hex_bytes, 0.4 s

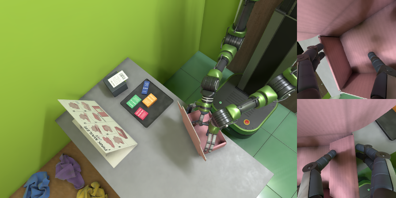R 103 1243 469, -57 79 -22, -36 0 93, 48, tips 0 -35 146, 12 31 147, -12 30 147. L 184 1250 324, -24 83 -50, 15 54 83, 110, tips 0 64 146, 12 -63 146, -12 -62 147. Base. Camera 1304, -10 90 43, 99 12 0

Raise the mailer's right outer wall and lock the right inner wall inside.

7728318C372A814766B318008307E98007DE7F48007E07F480080080080080080001A8008008008008008008007F47F4800800800
